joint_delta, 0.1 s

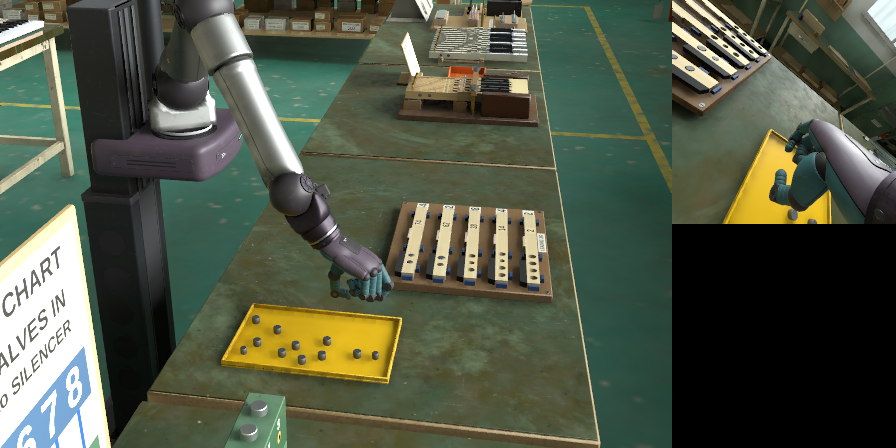R joints 59 55 14 89 55 21 -100, 502 -362 873, 0 0 -100, 100 -3 0, 16, tips 17 25 106, 17 69 107, 6 44 74, -10 40 66, -22 39 60. Torso joints 738. Base. Camera 697 -1621 1621, -17 89 -42, 98 18 0

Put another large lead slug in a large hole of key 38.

R544532469446482562481501t500500500i500501500m500500500r500500500l500500500
